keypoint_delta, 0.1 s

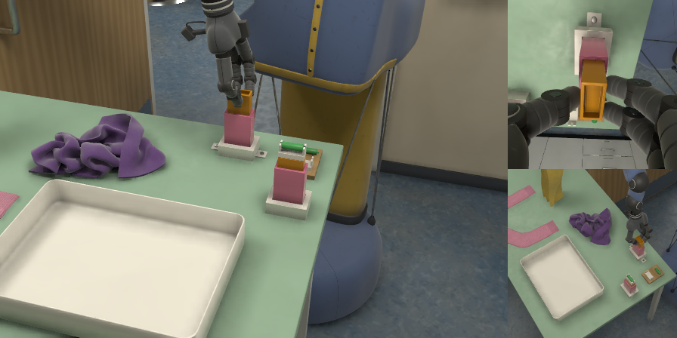R -16 655 1150, 22 97 -4, 24 -2 97, 19, tips 0 -21 176, 15 20 178, -15 20 178. Camera 803, 1 60 80, 100 -2 0

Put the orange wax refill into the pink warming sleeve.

R500517500503500514496500486t500514495i500488496m500490496
